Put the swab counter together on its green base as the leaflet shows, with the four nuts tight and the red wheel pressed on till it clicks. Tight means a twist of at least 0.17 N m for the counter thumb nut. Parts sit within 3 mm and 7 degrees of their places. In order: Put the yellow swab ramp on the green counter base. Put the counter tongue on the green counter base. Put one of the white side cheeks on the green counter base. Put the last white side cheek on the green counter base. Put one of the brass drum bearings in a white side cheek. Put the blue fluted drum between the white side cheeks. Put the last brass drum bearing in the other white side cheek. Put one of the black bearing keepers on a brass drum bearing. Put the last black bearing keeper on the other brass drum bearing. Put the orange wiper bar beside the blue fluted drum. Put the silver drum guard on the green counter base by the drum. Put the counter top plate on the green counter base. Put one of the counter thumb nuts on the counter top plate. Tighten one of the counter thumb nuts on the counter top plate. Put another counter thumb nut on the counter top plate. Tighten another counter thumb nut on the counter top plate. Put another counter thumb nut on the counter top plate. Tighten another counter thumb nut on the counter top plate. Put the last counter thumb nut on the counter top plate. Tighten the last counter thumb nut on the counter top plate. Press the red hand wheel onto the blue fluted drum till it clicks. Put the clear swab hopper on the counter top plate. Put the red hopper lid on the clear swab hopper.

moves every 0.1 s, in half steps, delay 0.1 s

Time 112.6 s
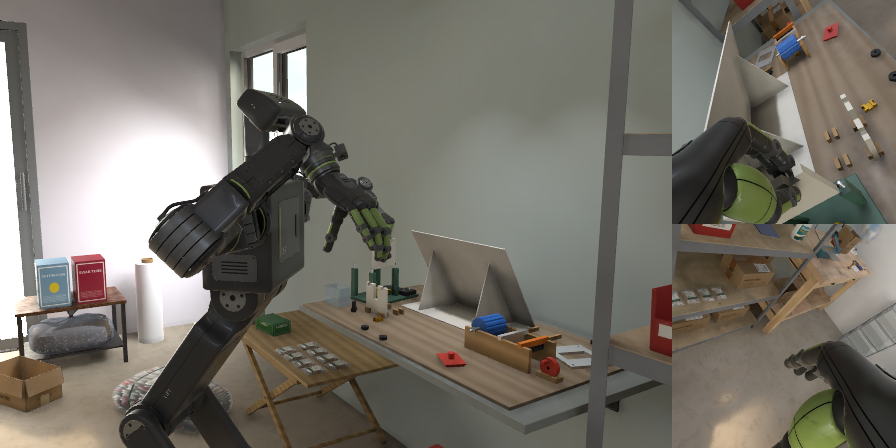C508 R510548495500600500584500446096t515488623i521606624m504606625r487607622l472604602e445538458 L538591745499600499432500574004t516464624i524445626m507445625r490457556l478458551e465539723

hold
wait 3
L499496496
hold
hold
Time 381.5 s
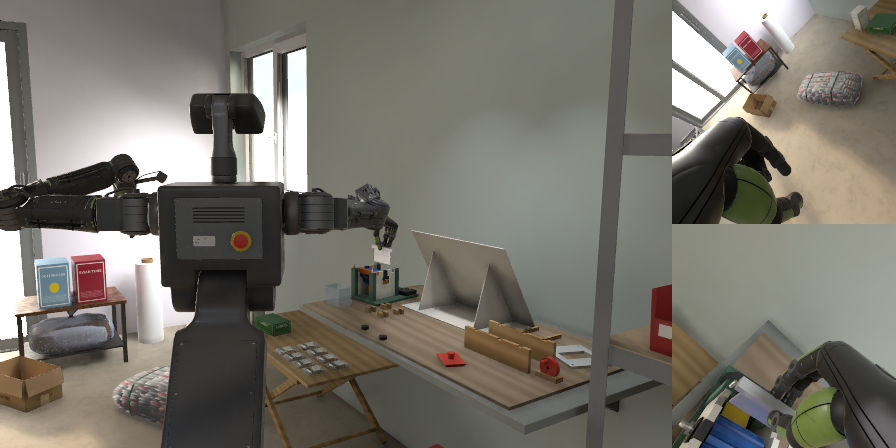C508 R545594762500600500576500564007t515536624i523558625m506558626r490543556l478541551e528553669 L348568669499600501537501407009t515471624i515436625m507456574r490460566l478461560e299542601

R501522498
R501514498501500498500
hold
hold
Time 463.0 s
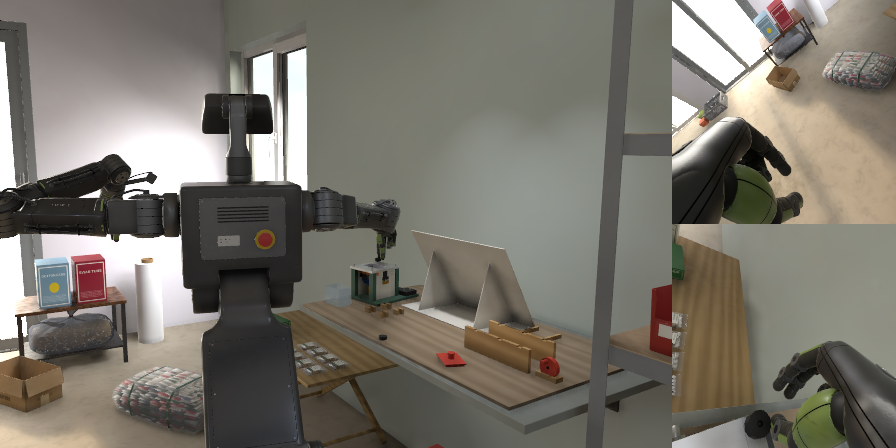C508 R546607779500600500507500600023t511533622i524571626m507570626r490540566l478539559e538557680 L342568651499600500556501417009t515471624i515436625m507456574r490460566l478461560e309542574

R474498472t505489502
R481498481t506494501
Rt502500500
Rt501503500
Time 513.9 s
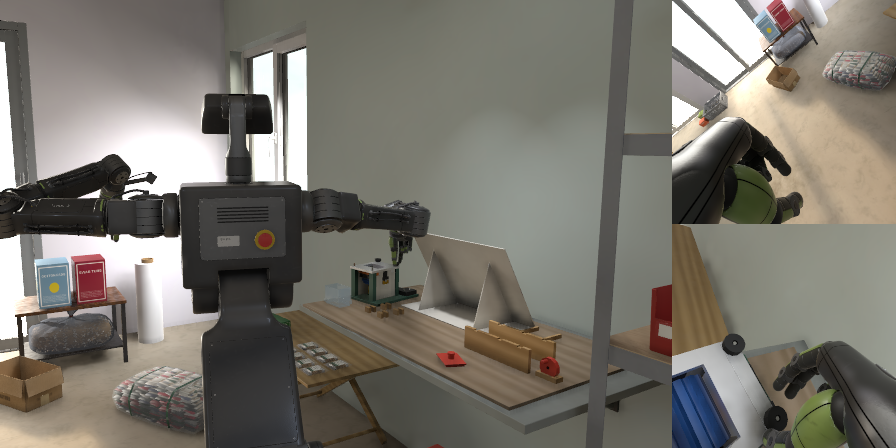C508 R557607759500600500533500594038t513517625i524571626m506571625r490540566l478539560e558557660 L342568651499600500557501418009t515471624i515436625m507456574r490460566l478461560e309542574

R496498522t502504500
R506496524t501505500
R514496520t500506499
R523498513t498507499
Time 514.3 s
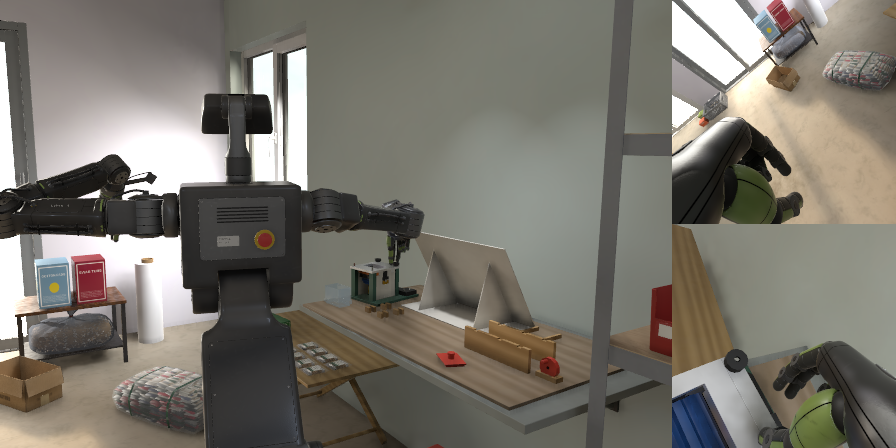C508 R556607764499600500534501594037t518519625i524571626m506571625r490540566l478539560e554559665 L342568651499600500557501418009t515471624i515436625m507456574r490460566l478461560e309542574

R528498504t497506499
R533498491t495506499
R531498479t492504499
R517498470t493499500e523486477
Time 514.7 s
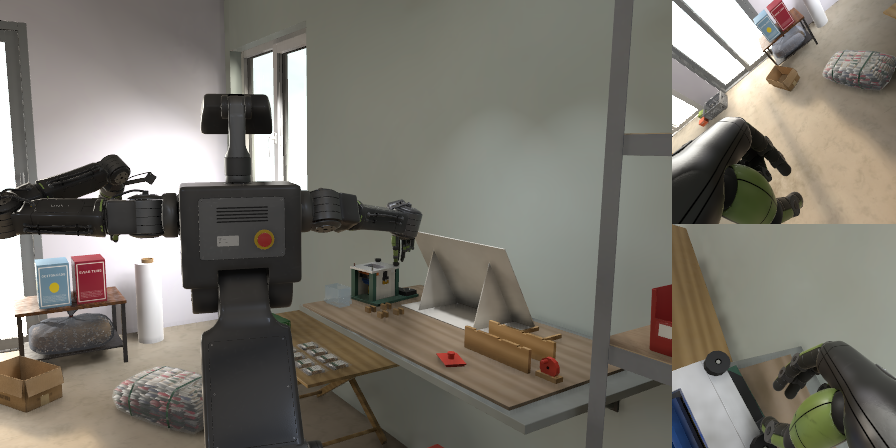C508 R561607765499600500534500594027t518529624i524571626m506571625r490540566l478539560e553559666 L342568651499600500557501418009t515471624i515436625m507456574r490460566l478461560e309542574

R503498467t495496500
R489496471t497494501
R481498476t499494501
R473498480t501494501
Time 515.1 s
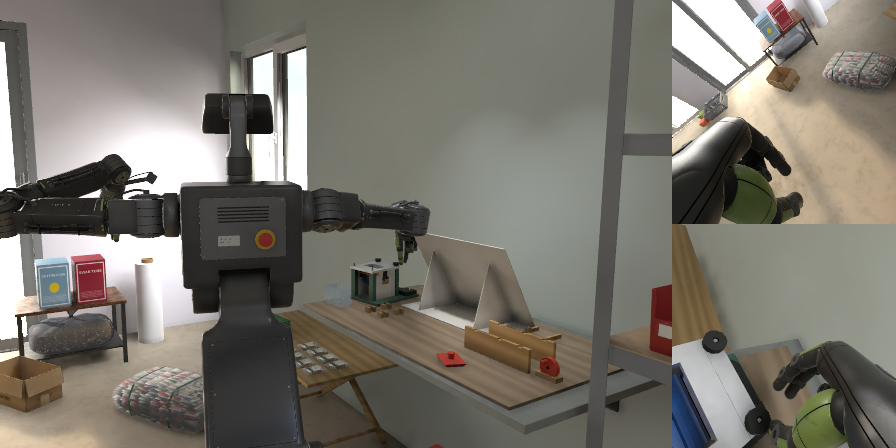C508 R562607759500600500534500594029t510527623i524571626m506571625r490540566l478539560e557556661 L342568651499600500556501417009t515471624i515436625m507456574r490460566l478461560e309542574

R469498480t504495501
R479496486
R494496494t503500500
Rt502502500
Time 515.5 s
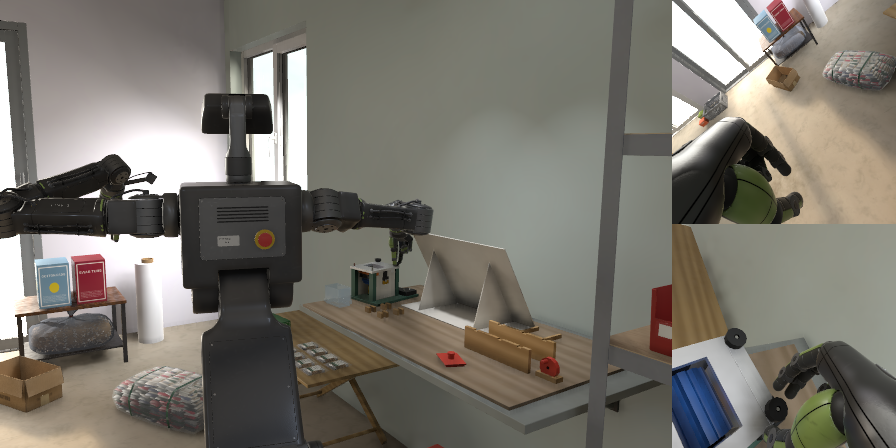C508 R557607756500600500534500594035t514521625i524571626m506571625r490540566l478539560e559555658 L342568651499600500557501418009t515471624i515436625m507456574r490460566l478461560e309542574

hold
hold
R497500497
R493500495t500505500i500494500m501495500
R495500496501500498500
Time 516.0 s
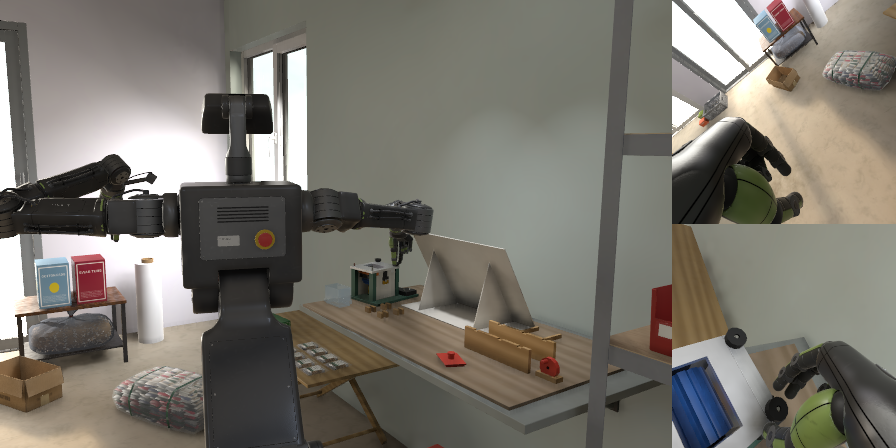C508 R557607756499600500534500594033t515523624i524571626m506571625r490540566l478539560e560555658 L342568651499600500557501418009t515471624i515436625m507456574r490460566l478461560e309542574

Rt500505500i500494500m500495500
Rt500505500i500494500m500495500
Rt500504500i500494500m500499500
Rt500504500i500494500
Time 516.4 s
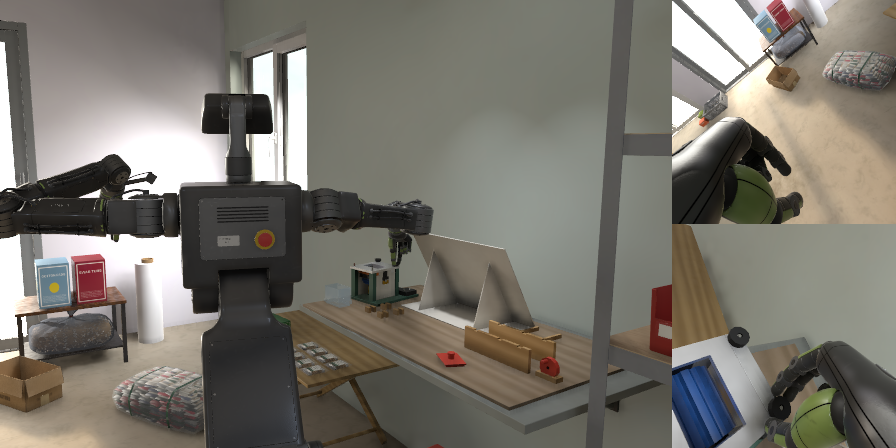C508 R556607756500600500534500594021t515529625i524564626m506566626r490540566l478539560e560556658 L342568651499600500557501418009t515471624i515436625m507456574r490460566l478461560e309542574

Rt500505499i499496499m500496499
Rt501516495i498492497m499490496r500501498l501501498
Rt502522492i498489496m499487495r500500497
Rl501501497
Rt502521492i498489496m500487495r500500497l501500497
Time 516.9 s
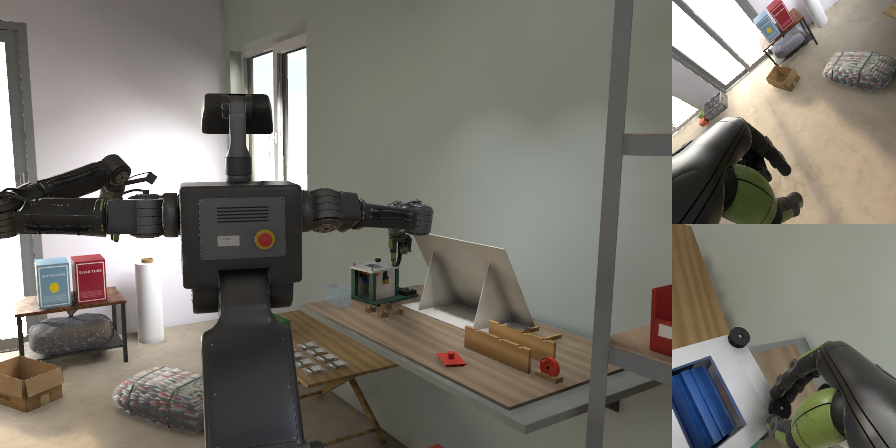C508 R556607756500600500534500594016t515532624i524560626m506565625r490541564l479540558e560556658 L342568651499600500557501418009t515471624i515436625m507456574r490460566l478461560e309542574

Rr500500497
Rr500500497l500500498
R501496498500502500500r500500497l500500498
R499496497500516500500
R499498497500530500500r500501497l500501498
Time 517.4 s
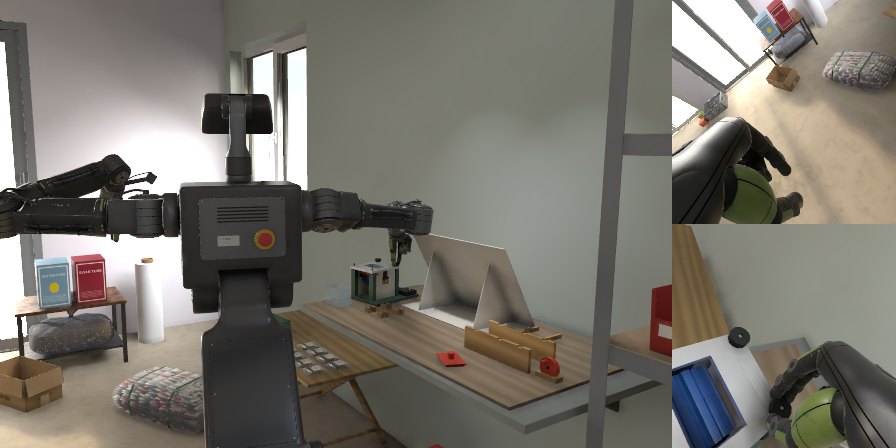C508 R556608756500600500534500594015t516532624i524560625m507564625r490540560l479540555e560556658 L342568651499600500557501418009t515471624i515436625m507456574r490460566l478461560e309542574

R499498497500536500500
R499498497500538500500l500501498
R499500497500538500500t502522492i498489496m499486495r499501498l500501498
R499500497499536502500t502525490i498487495m499484494
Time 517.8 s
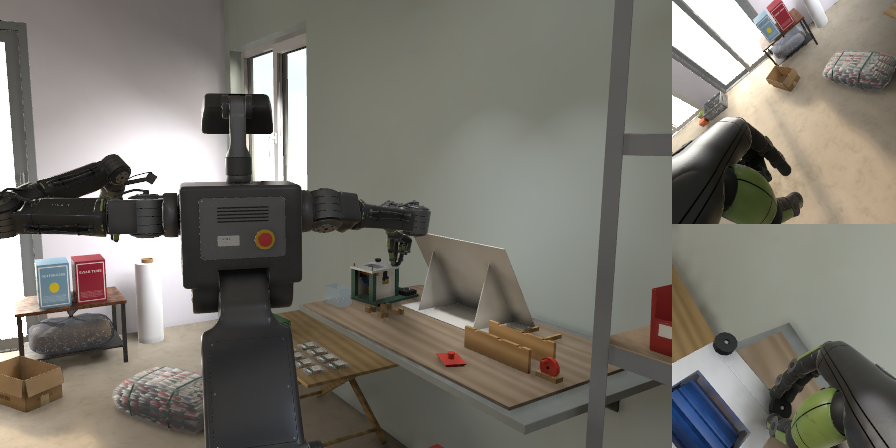C508 R556608756500600500556500583015t515532624i524560625m507565625r490541558l479541553e558557661 L342568651499600500557501418009t515471624i515436625m507456574r490460566l478461560e309542574

R499500496499532502500t503528489i498486495m499483493r499501499
R499500496498526499500t504529488i497486494m499482492r500502499
R499500496498524499500
R499500496498524499500
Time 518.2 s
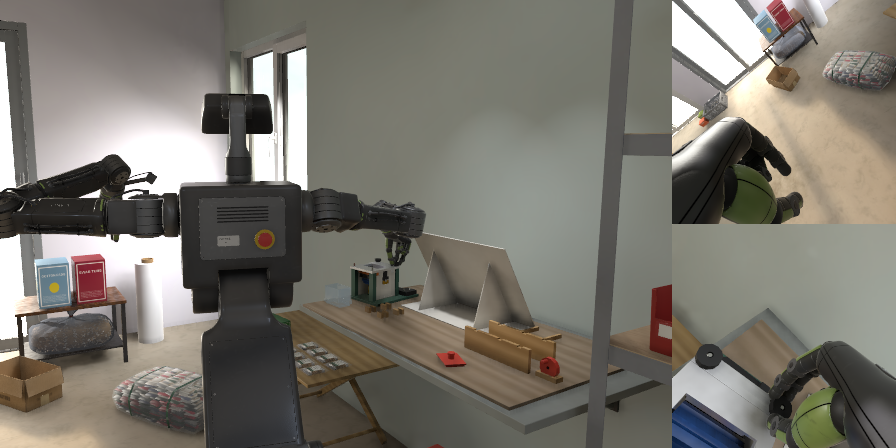C508 R556607757500600501574500568014t514532624i525559625m507565626r490542556l478542551e555558664 L342568651499600500557501418009t515471624i515436625m507456574r490460566l478461560e309542574

R499498496498524499500
R498500495500524500500
R498500495499524502500
R498498495497522501500
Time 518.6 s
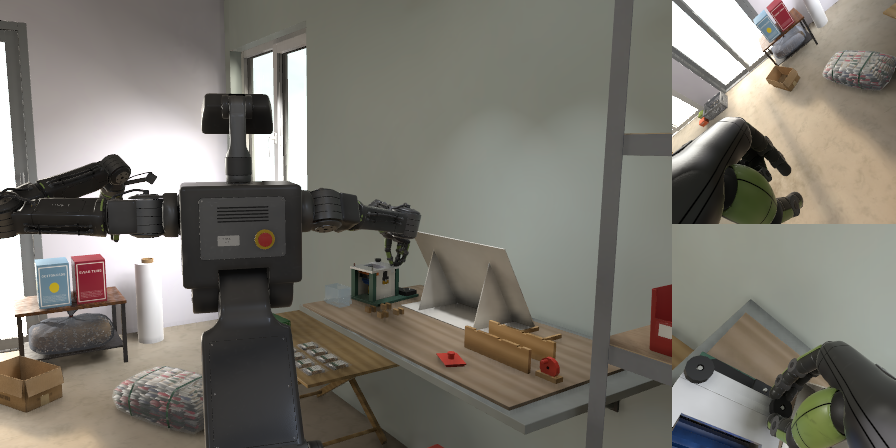C508 R556607757500600501585499553015t514532624i524559625m508565626r490543556l478542551e551559668 L342568651499600500557501418009t515471624i515436625m507456574r490460566l478461560e309542574

R498500495498522499500
R498500493498524499500
R498500493499524502500
R498500493499522502500
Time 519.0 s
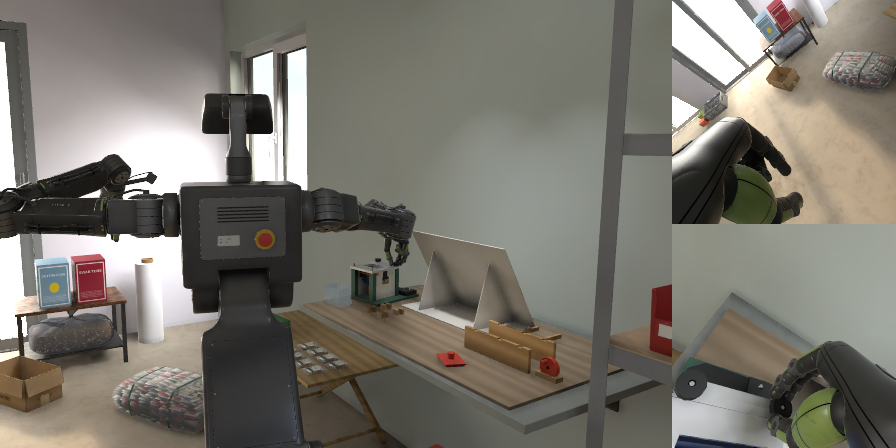C508 R557607757500600501592499538015t514533624i524559625m508565626r490543556l478542551e548560671 L342568651499600500557501418009t515471624i515436625m507456574r490460566l478461560e309542574

R498498493498518499500t506529488i497486495m497480491
R498498493498512499500
R498500493497508501500
R498500493499508502500
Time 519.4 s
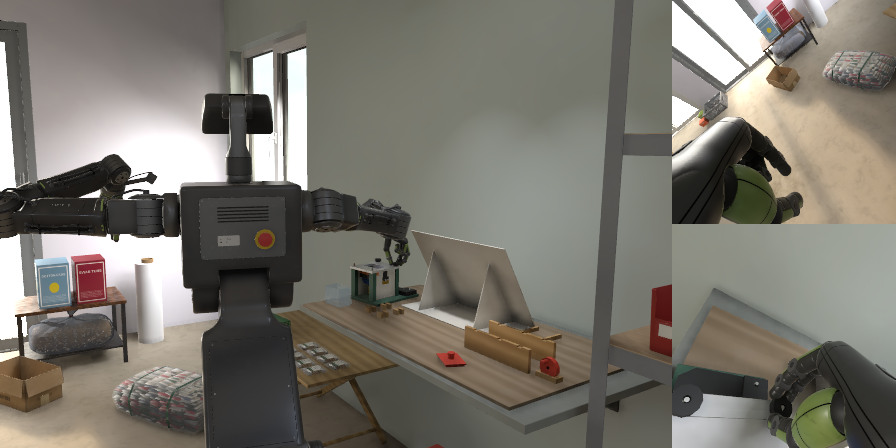C508 R557607757501600501597499526014t515533624i524559625m505565626r490543556l478542551e545561674 L342568651499600500557501418009t515471624i515436625m507456574r490460566l478461560e309542574

R498498495500508500500i497485494m501482492
R498498495498508499500
R498500495497508501500
R498500493499508502500
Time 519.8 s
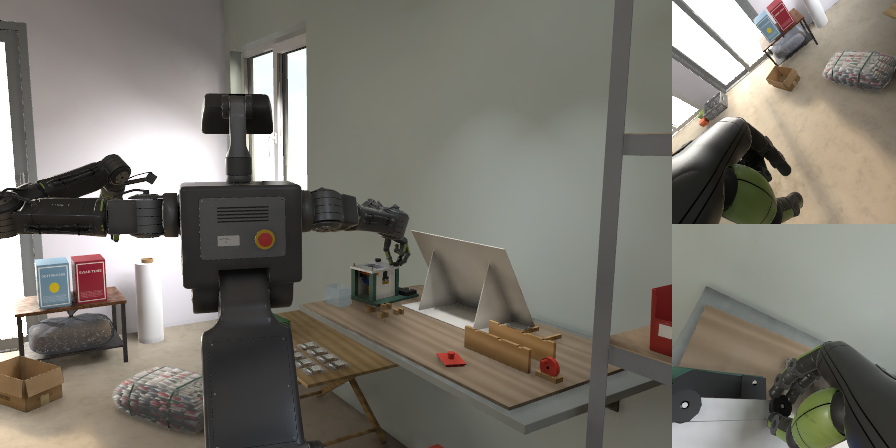C508 R556607757501600501598499520014t515533624i525560625m504564626r490543556l478542551e543561675 L342568651499600500557501418009t515471624i515436625m507456574r490460566l478461560e309542574

R498500493500508500500
R498500495498508499500
R498500495497508501500
R498500493499508502500
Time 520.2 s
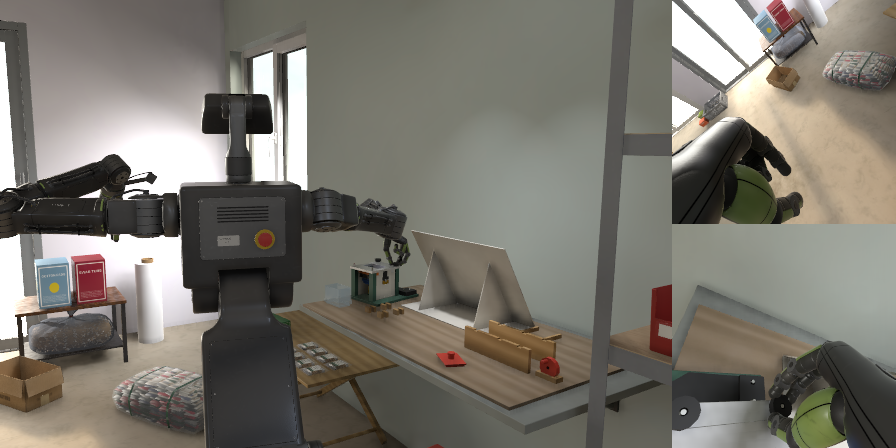C508 R556607757501600501599499515014t514534624i525559625m504564626r490543556l478542551e542561676 L342568651499600500557501418009t515471624i515436625m507456574r490460566l478461560e309542574

R498498493499508502500
R498500493499508502500
R498500495498510499500t506528488i496484494
R498498495498510499500
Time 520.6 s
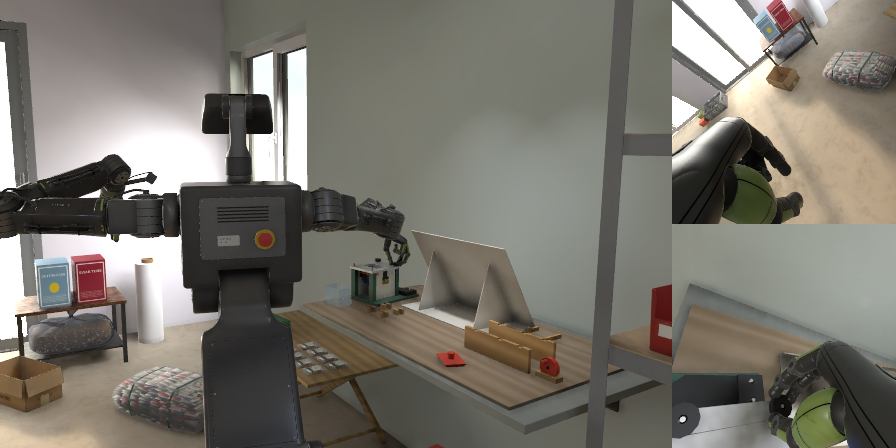C508 R557607757500600501600500509014t514533624i525559625m504564626r490543556l478542551e540561677 L342568651499600500557501418009t515471624i515436625m507456574r490460566l478461560e309542574

R498498493499508502500
R498500493499506502500
hold
hold
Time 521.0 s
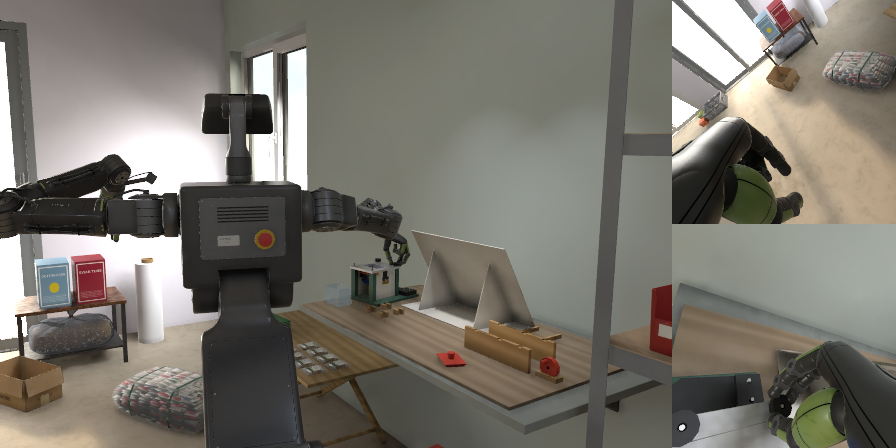C508 R557607757500600501600500503013t514533624i526559625m504564626r490543556l478542551e539561679 L342568651499600500557501418009t515471624i515436625m507456574r490460566l478461560e309542574

R499496497500500500500t505521492i496488495m501486494
Rt502507498i498496499m501495498
Rt500499500i500501500m500501500
Rt500497500i501503500m499503500
Rt500496500i500505500m499505500
Rt501491500i499512499m501508499r500498504l500499504
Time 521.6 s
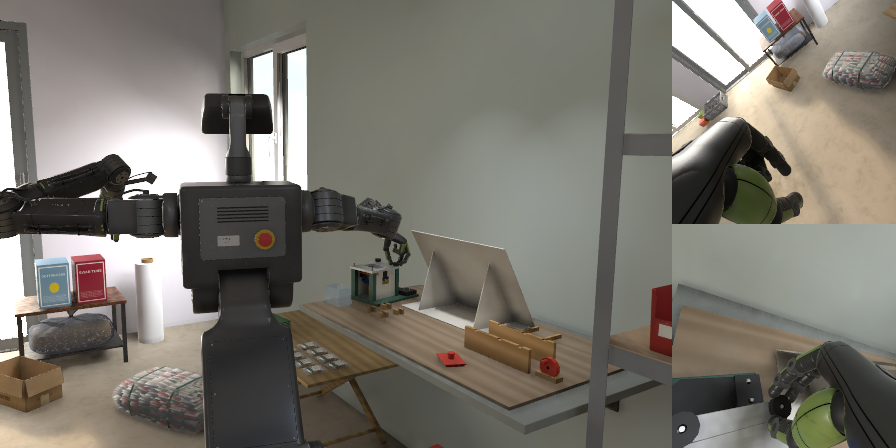C508 R557607757501600501600499503018t513531624i526561626m504567626r490543556l478542551e538561679 L342568651499600500557501418009t515471624i515436625m507456574r490460566l478461560e309542574

Rt501493500i499512499m502506499l500499503
Ri498508499m502500499r500498507l501498506
R501498498500498500500t501499500i498501500m501497500r500500504l500499503
R499498497500486500500i499498500r500500503l500500503
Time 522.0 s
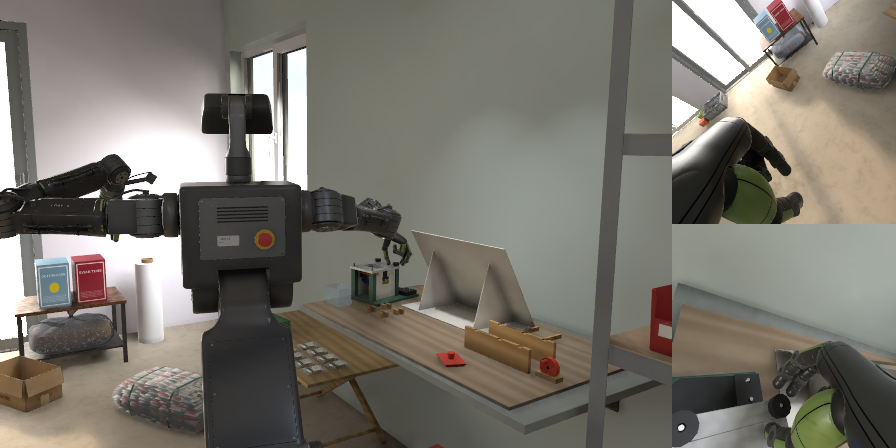C508 R557607757500600501600500503035t514523624i525573625m505573625r490541560l478540555e538561679 L342568651499600500557501418009t515471624i515436625m507456574r490460566l478461560e309542574

R498500495499470502500i499497501r500500502l500500502
R500498494499454502500r500500502
R502494494500444500500r500500502
R499494496500440500500r500500502l501500501
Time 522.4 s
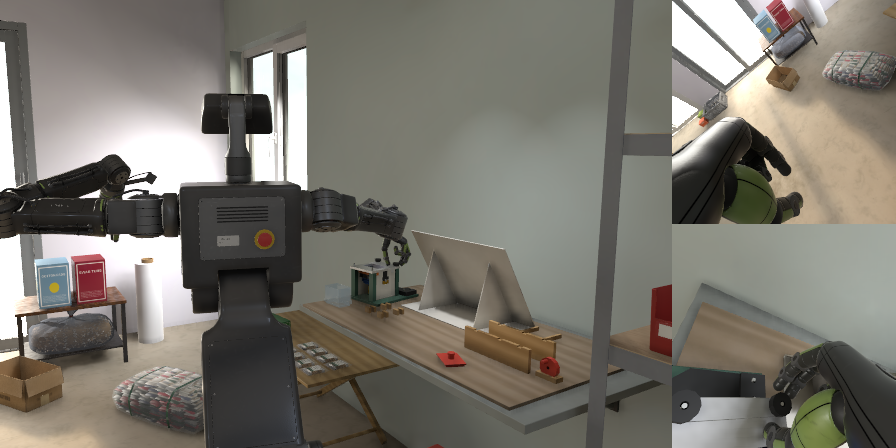C508 R556607756500600500597500523032t515523624i524571625m506570625r490541564l478540558e544561674 L342568651499600500557501418009t515471624i515436625m507456574r490460566l478461560e309542574

R499496497500440500500
R499496497502452501500r500499501
R499494497502468501500
R499496497499484502500
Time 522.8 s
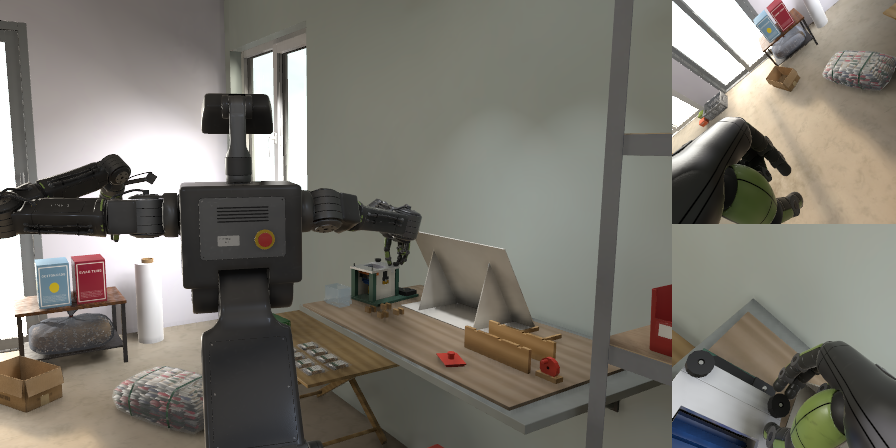C508 R556607756500600499580500560032t515523624i523570626m506570625r490541566l479540559e553560666 L342568651499600500557501418009t515471624i515436625m507456574r490460566l478461560e309542574

hold
hold
hold
R501498503503498499500
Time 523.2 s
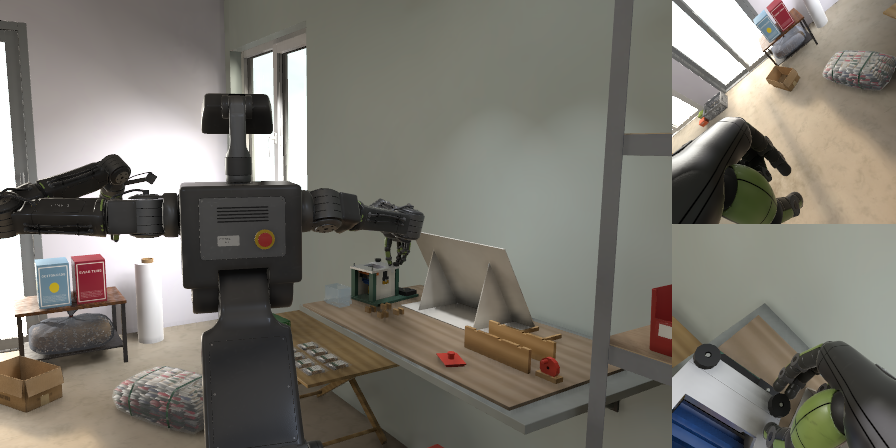C508 R556607756499600499575501566032t515523624i523570626m506570625r490540566l479540559e554560665 L342568651499600500557501418009t515471624i515436625m507456574r490460566l478461560e309542574

R502500505t500504500i500494500m501495500
R501500503503500499500
Rt500504500i500494500m500495500
Rt500504500i500494500m500495500
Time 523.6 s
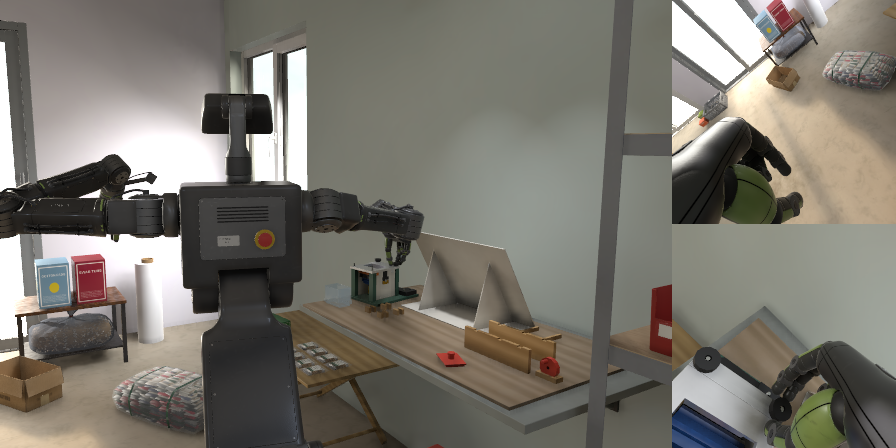C508 R556607757500600500575500566024t515526624i523565626m507566625r490540566l479540559e554560665 L342568651499600500557501418009t515471624i515436625m507456574r490460566l478461560e309542574

Ri500494500m499500500
Rt500503501i500494500
Rt500499500m500501499
Rt501510497i499494498m500493498r500500499
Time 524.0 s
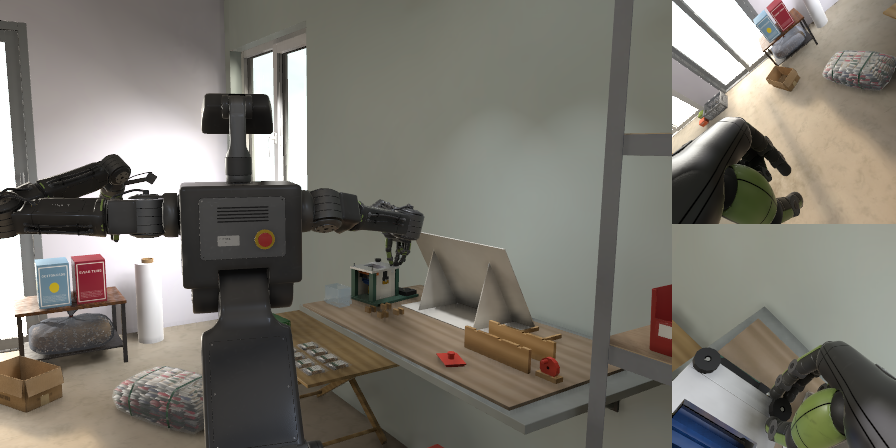C508 R556607757500600501575499566019t515529625i524560626m506566626r490540566l479540559e554560665 L342568651499600500557501418009t515471624i515436625m507456574r490460566l478461560e309542574

Rt502520493i498490496m500488496r500500497l500500497
Rt502518495
Rt502519494i498490496m500489496r500500497
Rt502519493r500500497l501501498
Rt502520493l501501498
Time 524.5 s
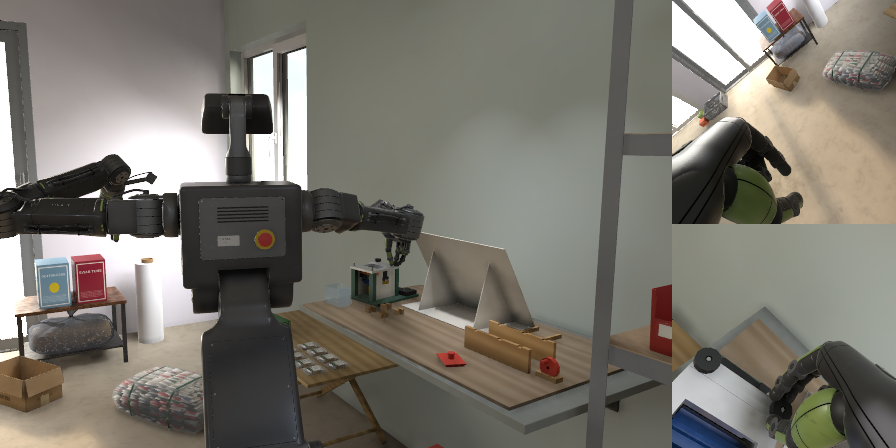C508 R556607757500600501575500567015t515531624i523558625m507564625r490540562l479540556e554560665 L342568651499600500557501418009t515471624i515436625m507456574r490460566l478461560e309542574

Rt502523491i498489495m499487494r500500497l501501498
R501496496r500500497l500500498
Rt502524491m499486494l500500498
R501496496500510500500t502525490i498488495m499485494r500501497l500500498
R501498496500520500500t503527489i498487495l500501498
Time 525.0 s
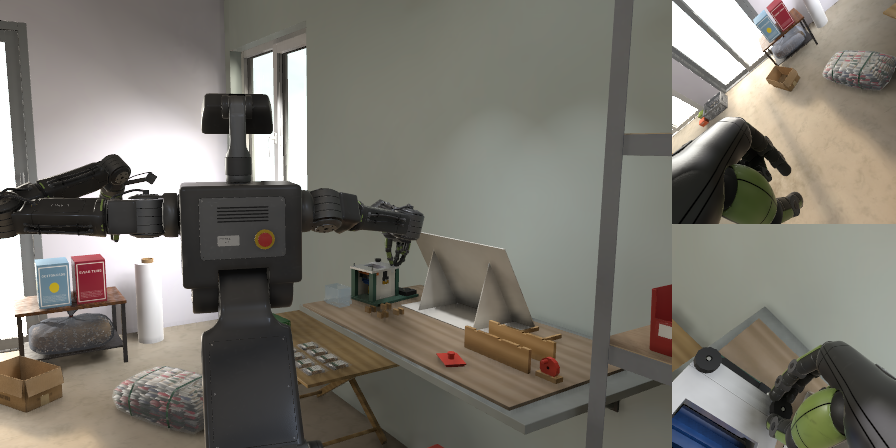C508 R556607757500600501575500566014t515532624i524558625m506564625r490540559l479541553e554560665 L342568651499600500557501418009t515471624i515436625m507456574r490460566l478461560e309542574

R501498496500524500500m499484493
R501498496500524500500i497488495r499501499
R501498496500524500500t502526489i497490496
R502498494498524499500t499523490m499482492r499502499
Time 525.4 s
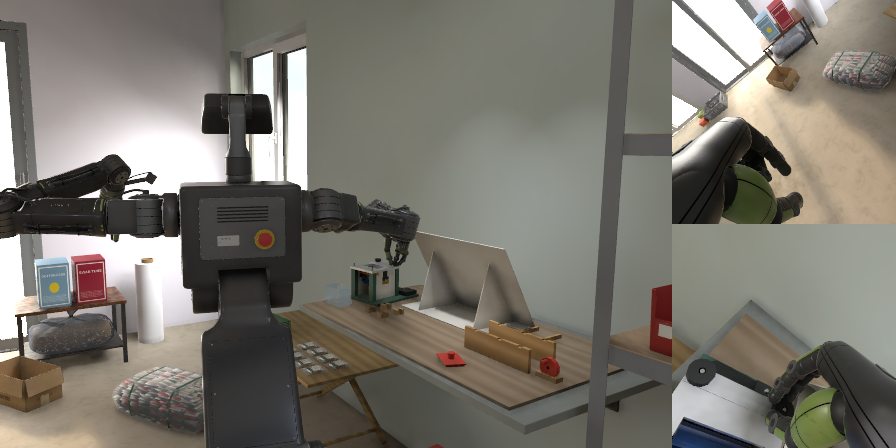C508 R556607758500600501585499553010t518534623i524554624m506565625r490541557l479542551e551561668 L342568651499600500557501418009t515471624i515436625m507456574r490460566l478461560e309542574

R503498492498524499500
R503498492498524499500
R503500492500520500500
R502500490500514500500t500523490i498493497m500481491
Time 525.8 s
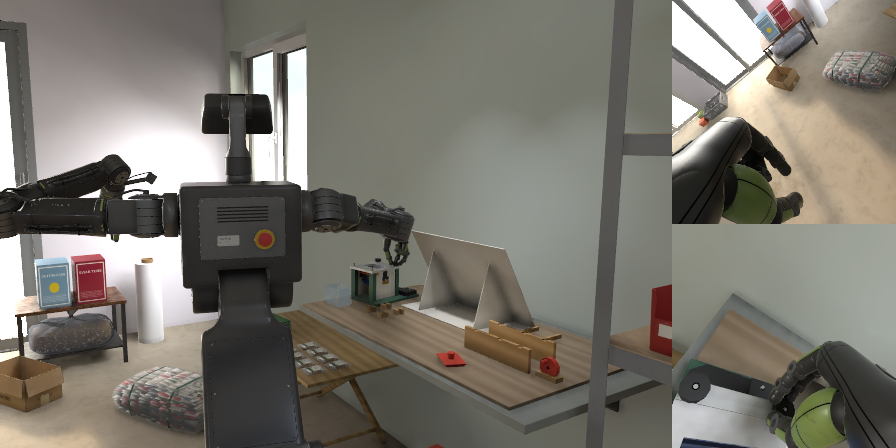C508 R556607758500600501592499538010t516534623i523554624m505566625r490543556l478542551e547562671 L342568651499600500557501418009t515471624i515436625m507456574r490460566l478461560e309542574

R502500490497510501500
R503500492497510501500
R503498491498510499500
R503498491500510500500
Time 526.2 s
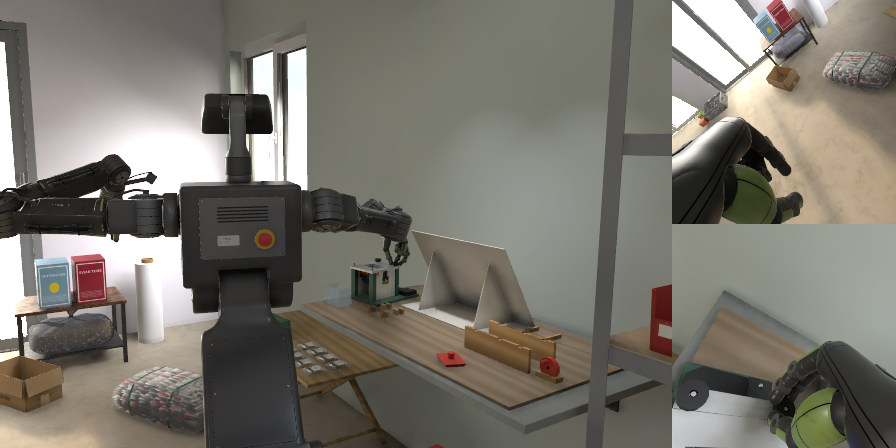C508 R556607758500600501595500532010t516535623i523554624m505566625r490543556l478542551e545562673 L342568651499600500557501418009t515471624i515436625m507456574r490460566l478461560e309542573

R503500491500510500500t499524490i499492497m501478490
R502500490498510499500
R502498490498510499500
R502500490497508501500t496521491m497477490
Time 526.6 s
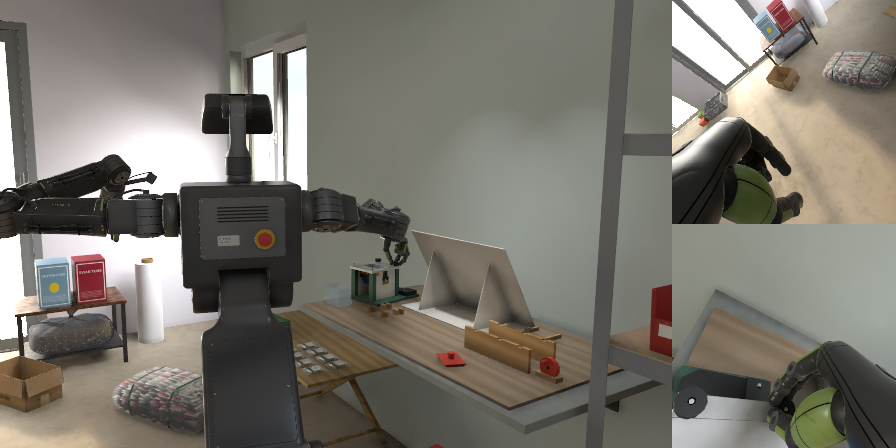C508 R556607758500600501596499526007t518537622i524552623m509566625r490543556l478542551e544562674 L342568651499600500557501418009t515471624i515436625m507456574r490460566l478461560e309542573

R502498490497508501500i498495499
R502498490498510499500
R500500489500516500500
R500500489500522500500
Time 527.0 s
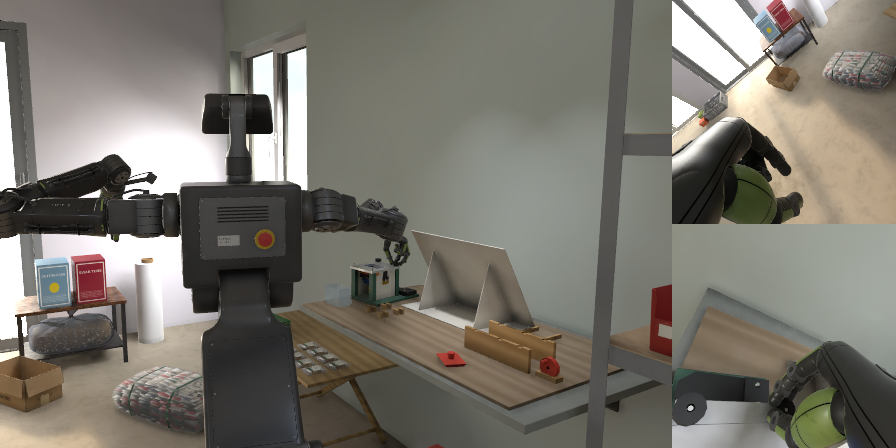C508 R556607758500600501598499520007t518537622i523551624m507566626r490543556l478542551e543562675 L342568651499600500557501418009t515471624i515436625m507456574r490460566l478461560e309542573

R500500489497526501500t496521491i499496498m498476488
R500500489497524501500
R500500487497518501500
R500498489498514499500
